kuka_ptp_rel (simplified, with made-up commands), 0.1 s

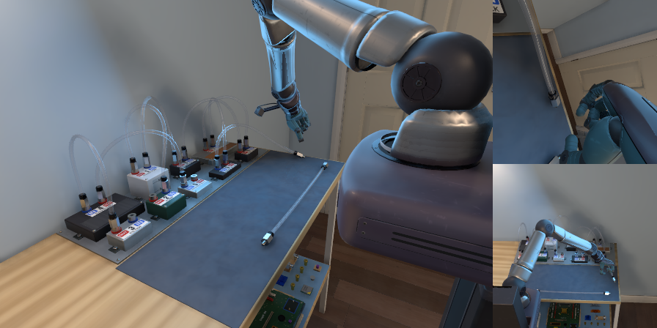R joints 23 67 -35 78 -5 21 27, 418 -492 87, -42 -8 -90, 42 -90 -11, 16, tips 17 25 106, 17 69 108, 6 43 74, -10 41 66, -21 39 60. Torso joints 754. Base. Camera 82 483 451, 46 -79 -40, -87 -49 -3

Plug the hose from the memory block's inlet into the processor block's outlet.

PTP_REL {A1 -0.15, A2 -0.11, A3 -0.09, A4 0.23, A5 -0.01, A6 -0.10, A7 0.07}
SET_base({forward -0.3, left -4.0, turn_left 0.00})
